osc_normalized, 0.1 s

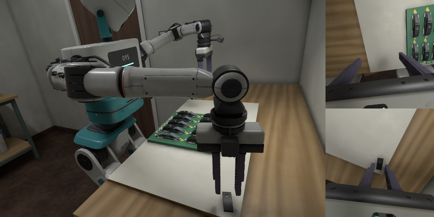R 616 -319 63, 0 1 -100, 97 23 0, 34. L 412 305 164, 0 0 -100, -4 -100 0, 128. Base. Camera 667 -684 426, -44 82 -37, 89 43 -12

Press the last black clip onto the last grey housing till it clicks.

[0.000, 0.000, -0.038, -0.006, 0.003, 0.008, 0.47, 0.000, 0.000, 0.000, 0.000, 0.000, 0.000, -1.00, 0.000, 0.000, 0.000]
